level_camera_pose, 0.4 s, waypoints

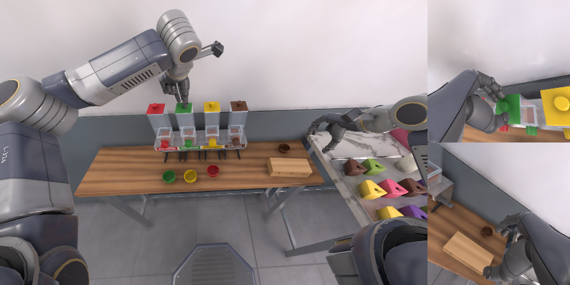R 359 377 336, -8 100 -2, -5 1 100, 67, tips 15 5 124, 24 87 126, 6 87 125, -10 41 66, -22 39 59. L -108 293 443, 0 100 0, 48 0 -88, 26, tips 15 -26 124, 24 -67 125, 7 -67 125, -10 -40 58, -22 -40 54. Base. Camera 1420, 0 76 65, 100 0 0
R590594334492600498495501600067t500500500i500500500m500500500r500500500l500500500 L473573361500600500548500412026t500500500i500500500m500500500r500500500l500500500 B500500500

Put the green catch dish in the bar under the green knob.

R590594334492600498495501600068r500500499l500500499 L470568355491600505532507406066t500520500i500479500m500480500r500500505l501502504
